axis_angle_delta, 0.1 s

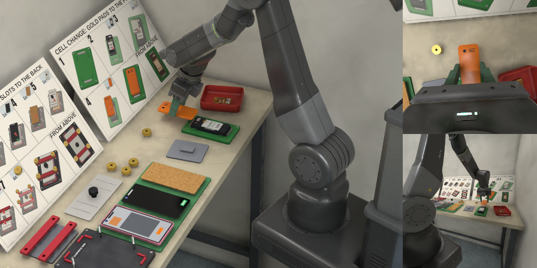R 564 -33 53, 32 9 -94, 28 -96 0, 47. Camera -565 1075 1144, 55 -58 -60, -74 -67 -3

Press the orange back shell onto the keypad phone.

position: -5.2 -1.5 0.1; rotation: 0.21 0.97 -0.07 0.4; gripper: 3.7
